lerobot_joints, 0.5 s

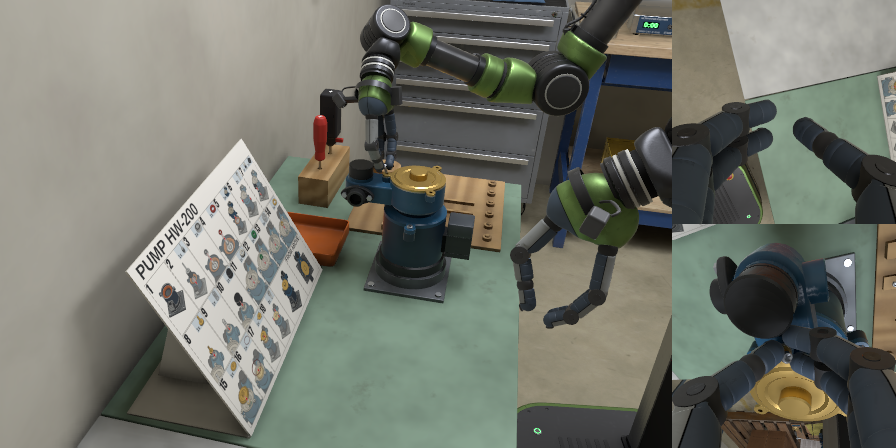R joints -7 22 91 50 -93 131, 580 -42 216, -12 24 -96, -32 -93 -19, 1, tips 0 -9 146, 12 8 146, -12 11 147. L joints 50 -6 138 43 -92 115, 399 457 293, 34 25 -91, 87 -45 20, 13, tips 0 15 145, 12 -14 147, -12 -15 147. Torso joints 723. Base. Camera 590 1042 740, 5 -85 -52, -100 -7 2
{"right_j1.pos": -6.7, "right_j2.pos": 22.0, "right_j3.pos": 90.5, "right_j4.pos": 49.7, "right_j5.pos": -92.8, "right_j6.pos": 130.7, "right_grip.pos": 1, "right_thumb_x.pos": 0.0, "right_thumb_y.pos": -8.7, "right_thumb_z.pos": 145.8, "right_index_x.pos": 11.5, "right_index_y.pos": 7.9, "right_index_z.pos": 145.9, "right_middle_x.pos": -11.5, "right_middle_y.pos": 11.2, "right_middle_z.pos": 147.4, "left_j1.pos": 49.6, "left_j2.pos": -5.9, "left_j3.pos": 138.4, "left_j4.pos": 43.3, "left_j5.pos": -92.4, "left_j6.pos": 115.2, "left_grip.pos": 10, "left_thumb_x.pos": 0.0, "left_thumb_y.pos": 15.3, "left_thumb_z.pos": 145.2, "left_index_x.pos": 11.5, "left_index_y.pos": -14.0, "left_index_z.pos": 146.8, "left_middle_x.pos": -11.5, "left_middle_y.pos": -15.1, "left_middle_z.pos": 147.0, "t1.pos": 722.9, "forward.pos": 0.0, "left.pos": 0.0, "turn_left.pos": 0.0}

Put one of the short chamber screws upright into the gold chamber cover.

{"right_j1.pos": -18.1, "right_j2.pos": 20.6, "right_j3.pos": 98.5, "right_j4.pos": 23.4, "right_j5.pos": -93.9, "right_j6.pos": 131.3, "right_grip.pos": 0, "right_thumb_x.pos": 0.0, "right_thumb_y.pos": -6.4, "right_thumb_z.pos": 145.5, "right_index_x.pos": 11.5, "right_index_y.pos": 8.0, "right_index_z.pos": 145.9, "right_middle_x.pos": -11.5, "right_middle_y.pos": 7.8, "right_middle_z.pos": 146.4, "left_j1.pos": 49.5, "left_j2.pos": -5.9, "left_j3.pos": 138.4, "left_j4.pos": 43.3, "left_j5.pos": -92.4, "left_j6.pos": 115.2, "left_grip.pos": 10, "left_thumb_x.pos": 0.0, "left_thumb_y.pos": 14.6, "left_thumb_z.pos": 144.4, "left_index_x.pos": 11.5, "left_index_y.pos": -14.2, "left_index_z.pos": 146.9, "left_middle_x.pos": -11.5, "left_middle_y.pos": -15.5, "left_middle_z.pos": 146.9, "t1.pos": 722.9, "forward.pos": 0.0, "left.pos": 0.1, "turn_left.pos": 0.0}
